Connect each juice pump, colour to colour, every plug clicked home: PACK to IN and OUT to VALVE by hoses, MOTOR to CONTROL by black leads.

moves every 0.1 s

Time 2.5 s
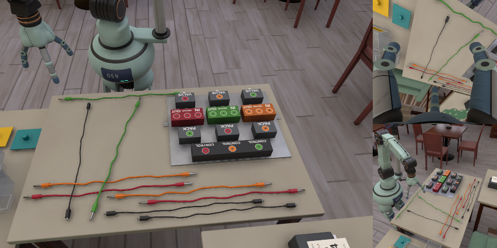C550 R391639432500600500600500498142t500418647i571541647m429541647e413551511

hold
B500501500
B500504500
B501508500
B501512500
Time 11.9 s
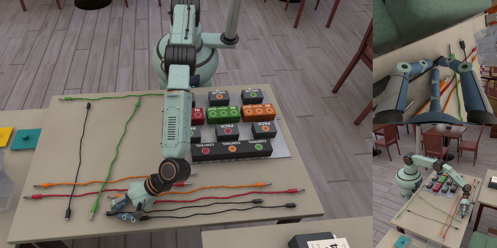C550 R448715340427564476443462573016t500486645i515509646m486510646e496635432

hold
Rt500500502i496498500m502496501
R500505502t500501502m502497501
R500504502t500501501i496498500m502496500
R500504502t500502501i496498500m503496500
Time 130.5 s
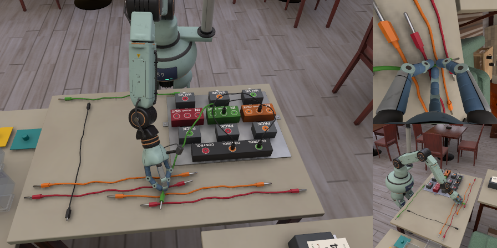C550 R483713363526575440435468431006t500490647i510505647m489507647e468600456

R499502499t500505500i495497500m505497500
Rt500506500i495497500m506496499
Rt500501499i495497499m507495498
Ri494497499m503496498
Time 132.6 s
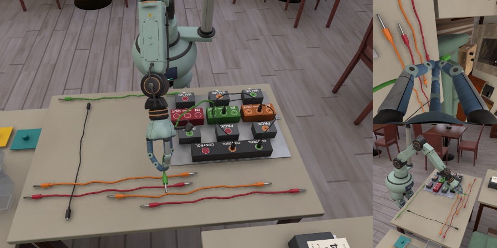C550 R485681366509574433447447434000t500493647i503503647m492507648e474579470

R509451508495499515500
R513453512497499515500
R518460519499498515500
R525469528502496514500
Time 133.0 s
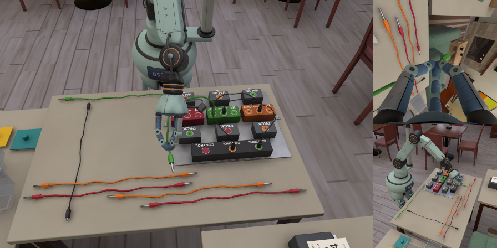C550 R491662373495572430463434435000t500493647i503503647m492507648e480568483

R531479534504494514500
R533488537506493514500
R534491537507493514500
R535492538507492514500
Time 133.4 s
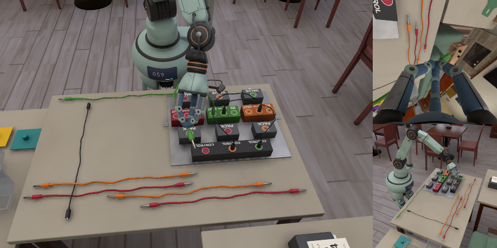C550 R505656389486575435485434427000t500493647i503503647m492507648e485561494

R535493538508492514500
R534492538508491513500
R534492537508491513500
R534492537509491513500
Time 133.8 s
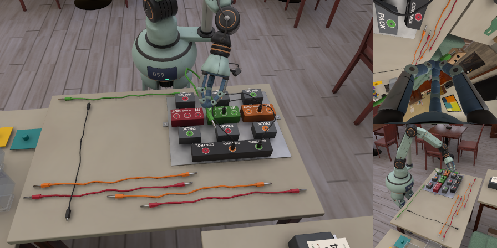C550 R518653404479578441506441420000t500493647i503503647m492506648e489558501

R535493537509490513500
R535494538510490513500
R535495538510490513500
R535498538511489513500
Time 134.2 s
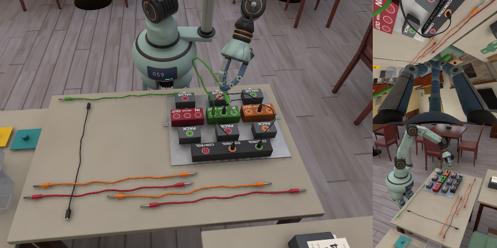C550 R534650424471581449532458415000t500493647i503503647m492506648e495558505

R535500538512489513500
R535501538512489514500
R535501537512490514500
R536502538513490514500
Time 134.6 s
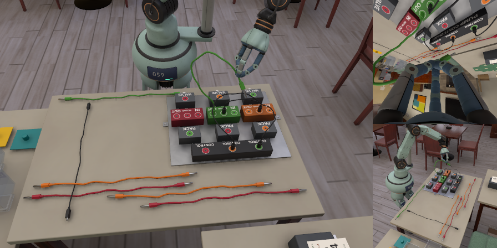C550 R549650441461582458552482417000t500493647i503503647m492506648e505561506

R535504537513490514500
R534509537514491514500
R534514537515491515500
R533516536515491515500
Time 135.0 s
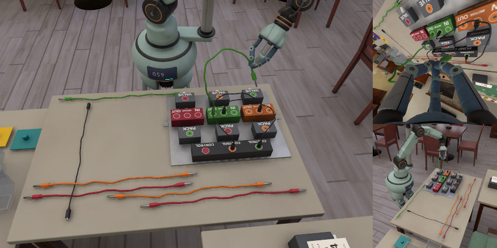C550 R564654458448579469565513425000t500493647i503503647m492506648e521569506

R532520534516492515500
R529525532516494515500
R525532527516496515500
R517537517516499514500
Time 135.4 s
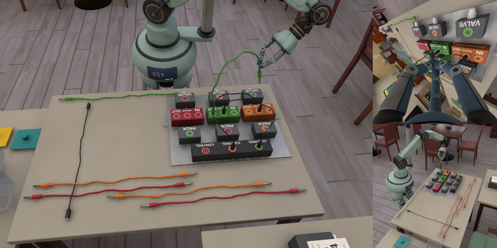C550 R574664470434573480565541436000t500493647i503503647m492506648e539585507

R509538508514501512500
R503535502510501509500
R500528500506501505500
R499520500
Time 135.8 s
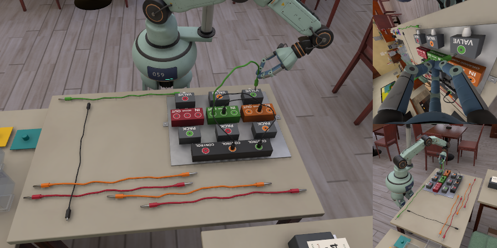C550 R577680473424565492557560444000t500493647i503503647m492506648e549603503

R499512500
hold
hold
hold
hold
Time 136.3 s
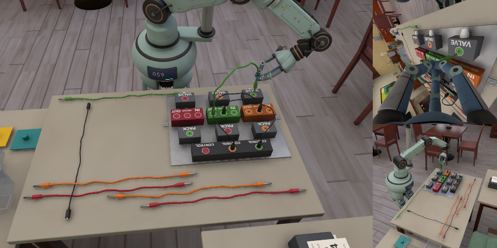C550 R576682473424565492557560443000t500493647i503503647m492506648e550604502

R502504499502500503500
R504507498503500506500
R503508498502500505500
R501506499
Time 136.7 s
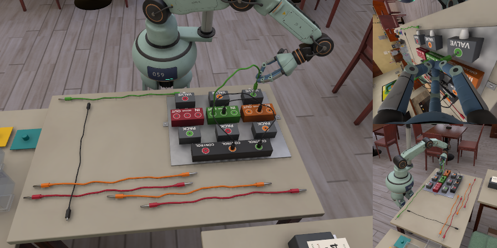C550 R578684472421561494553565445000t500493647i503503647m492506648e552611502

R499503500
R499502500
R500502500
R500503500
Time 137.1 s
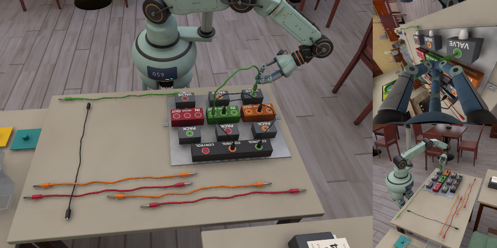C550 R577685472420560494553565445000t500493647i503503647m492506648e553612502

R500503500
R500503500
hold
hold
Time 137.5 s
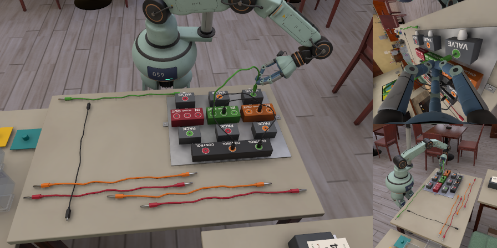C550 R577686472420560494553565445000t500493647i503503647m492506648e553613502

hold
R500502500
R500505500
R500506500
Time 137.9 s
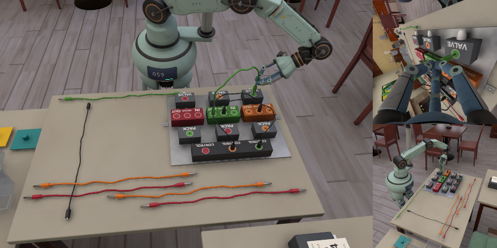C550 R577687472421560494553565445000t500493647i503503647m492506648e553613501

R500505500
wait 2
R500502500
hold
R500502500500500499500m523485483
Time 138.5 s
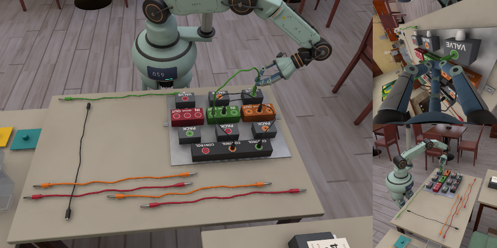C550 R578688472420560494553565445000t500493648i503503647m492506648e553614501

R499502500501500493500t500512492i487492489m516489488
R498501499501500486500t500500497i500500496m504496495
R497500499501500483500t500492499i510505500m495502498
R497501500502500482500t500492500i512506502m494503499
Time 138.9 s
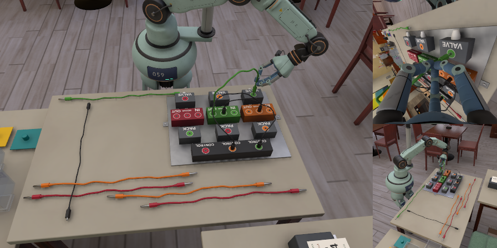C550 R577689472431573495563556446003t500489646i505504645m491505647e548603501

R497500500501500482500t500493500i509505502m494504500
R497499499501500482500t500495500m496502500
R497499499501500482500t500499500m499501500
R497500500502500482500t500501500
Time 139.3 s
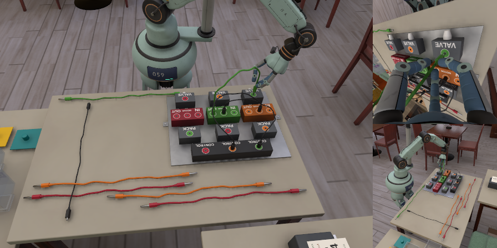C550 R576689472453588496576538447018t500482646i514508647m486508646e538588500

R497501499502500482500
R497502499501500482500
R497502499501500483500
R497503499502500483500
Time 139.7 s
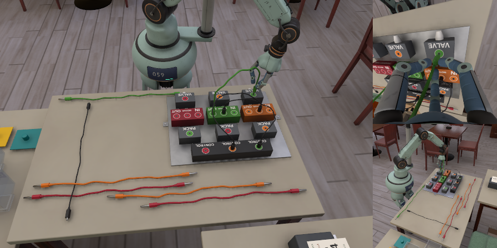C550 R576690472478598498583518448017t500484646i514508647m486509646e527577500

R497503500502500483500
R497503500501500484500
R498502499500500489500
hold
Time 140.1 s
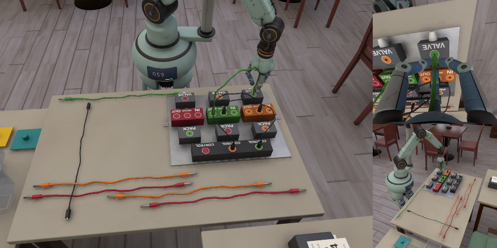C550 R575692471500600500585500448017t500484646i514508647m486509646e519571500

hold
hold
hold
Rt500504500i496497500m504498500
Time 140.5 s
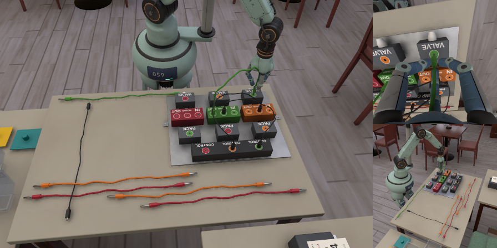C550 R575692471500600500585500448017t500484646i514508647m486509646e518571500

hold
Rt500504500i495497500m504497500
Rt500504500i495497500m504497500
Rt500504500i495497500m504497500
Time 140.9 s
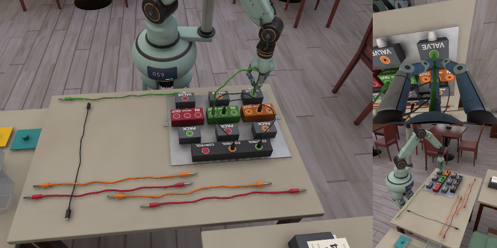C550 R575692471500600500585500448007t500488646i509505647m490506647e518571500

Rt500499500i495497500m500499500
Rt500505498i493496497m506496497
Rt500514493i483491488m517490489
Rt500520489i476487481m525486482
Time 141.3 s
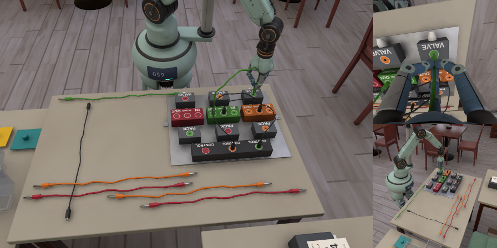C550 R575692471500600500585500448003t500490646i507504647m491505647e518571500

Rt500516491i480489485m520489486
Rm520488486
Rt500516491
Ri479488484m521487485
Rt500517491
R500501500t500517490m522487484
R500505500i478487483
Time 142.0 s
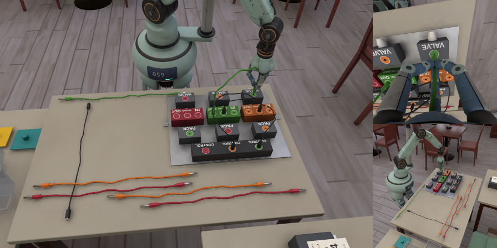C550 R575692471500600500585500448003t500490646i507504647m492506647e518571500

R499510500t500518490
R499513501t500520488i475486480m525485481
R500514501t500521487i474485478m526484479
R499515501
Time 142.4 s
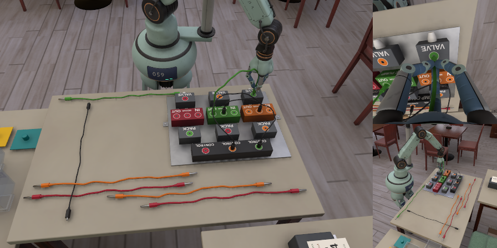C550 R575695472501600499585499448002t500491646i507504647m492506647e520572499

R499518500
R500520500
R500517500
R500518500
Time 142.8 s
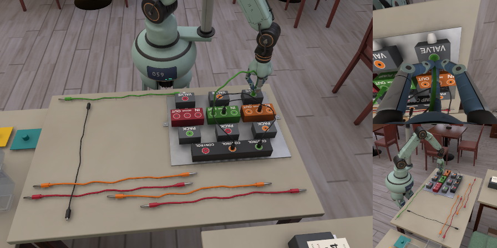C550 R575697472501600499585498448002t500491646i507504646m492506646e521573498

hold
hold
R500512500t500518490i477486482m523485483
R500507500t500508495i488493491m512492491
R500503500t500496500i503501499m498499499
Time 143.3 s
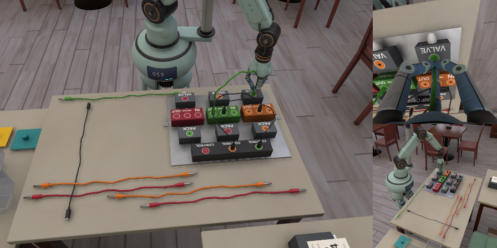C550 R575697472501600499585499448003t500490645i507504646m492506646e521573499

R500498500501500501500t500492501i508504500m493503500
R500491500t500492502i509505501m492503501
R500483500
R500473500i503502501m497501501
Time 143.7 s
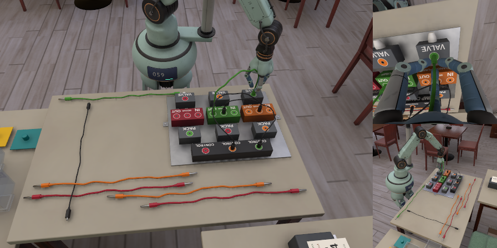C550 R575694472500600500585500448019t500482647i515509646m485509646e519571500

R500464500t500500499m499500500
R500455500t500501500m501500500
R500450500m501500500
R500447500501501499500
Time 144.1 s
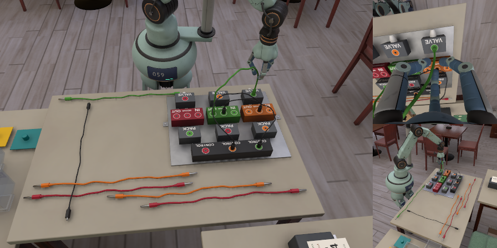C550 R575678472500600500585500448020t500482647i516509647m484509647e511564505

R498448498501502497500
R490453489502502495500
R481461479502502494500
R472476469503503493500
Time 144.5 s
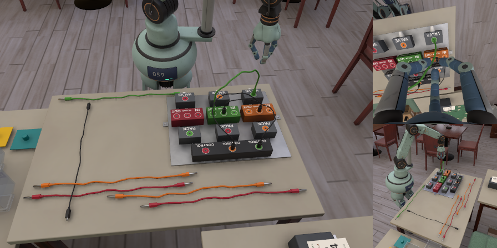C550 R571654467508600502584495445020t500483647i516509647m485509647e499558509

R467490463503503493500
R464498460502503493500
R463500459502503493500
R463501459502503493500
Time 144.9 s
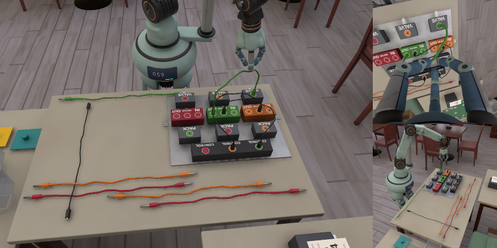C550 R556651450519598506580488441020t500483647i516509647m485509647e491557506

R463501459502503493500
R464501460502503493500
R464500461502503494500
R463501460502503494500
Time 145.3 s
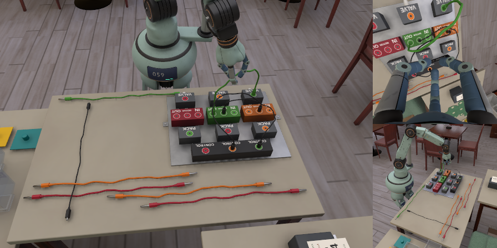C550 R543651435529595508576482438020t500483647i516509647m485509647e486559499

R464501460502503493500
R464501460502503493500
R464501461502504493500
R463501460502504493500
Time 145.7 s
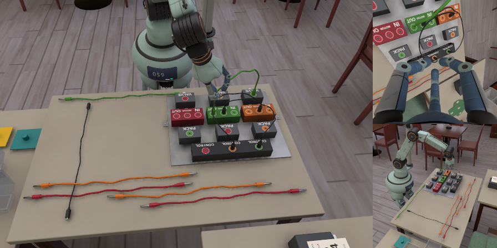C550 R525651415541591510570476433020t500483647i516509647m485509647e481564487

R464501460502503493500
R464501461502503493500
R464502460502503493500
R465506461502503493500
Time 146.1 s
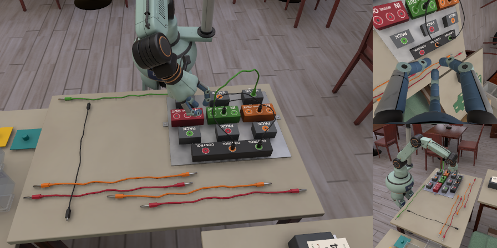C550 R511651399549586511565472429020t500483647i516509647m485509647e474575473

R465512462502503493500
R469523466502503493500
R473534471502504493500
R479543477502504493500
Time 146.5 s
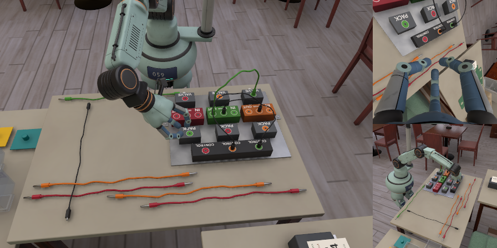C550 R496660382560579512558468425020t500483647i516509647m485509647e465594459

R484548483501503492500
R490551489501503492500
R493553493502504493500
R496553496502504493500
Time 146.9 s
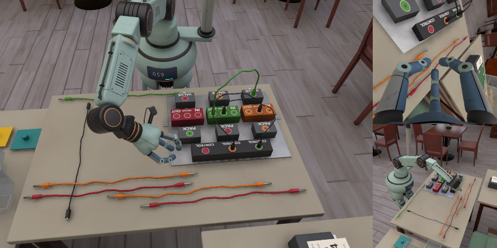C550 R491682376569571511550464421020t500483647i516509647m485509647e460613451

R498553499502503493500
R500547501502502494500
R500538500501502496500
R500528500
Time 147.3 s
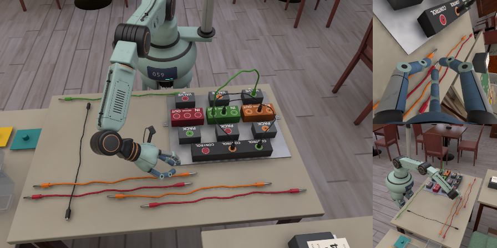C550 R491702376576564511544462419020t500483647i516509647m485509647e457628448

R500519500
R500510500
hold
hold
hold
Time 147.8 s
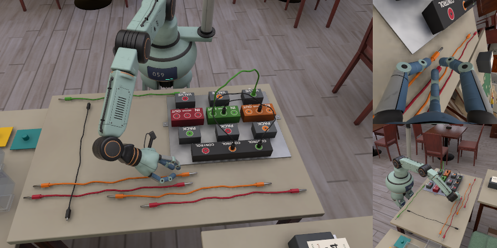C550 R491708376576564511544462419020t500483647i516509647m485509647e457632447

R505506501
R509512502
R508514502
R505512501
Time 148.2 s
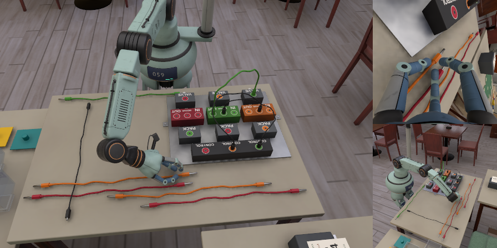C550 R494712376576564511544462419020t500483647i516509647m485509647e458634447

R503509501
R501507500
Rt500499500
hold
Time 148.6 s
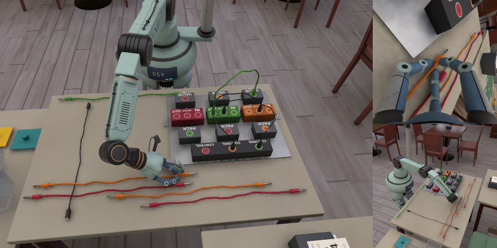C550 R494714377576564511544462419018t500485646i516509647m485509647e458636447

hold
Rt500497501m499499500
Rt500503501i495497500m504497500
R500503500
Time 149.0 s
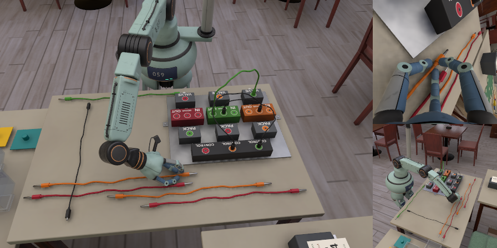C550 R494714377576564511544462419014t500487646i514508647m487508647e458636447

Rt500503501i495497500m504497500
Rt500504501i495497500m504497500
Rt500504501i495497500m504497500
Rt500504500i495497499m504496499
